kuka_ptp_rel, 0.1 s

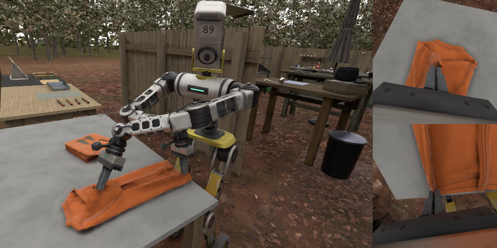R joints 61 10 -90 111 57 -84 114, 291 76 831, 5 20 -98, -24 -95 -21, 3. L joints 83 -10 -107 51 60 -63 64, 604 -70 864, 55 5 -83, -14 -98 -15, 3. Torso joints 407. Base. Camera 931 517 1347, -77 -53 -35, -59 81 6

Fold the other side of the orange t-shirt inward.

R: PTP_REL {A1 -0.40, A2 1.28, A3 -0.18, A4 1.31, A5 -1.02, A6 0.84, A7 0.13}
R: GRIP(4.7)
L: PTP_REL {A1 -0.50, A2 -0.60, A3 -0.22, A4 0.00, A5 -1.18, A6 0.84, A7 0.89}
L: GRIP(0.9)
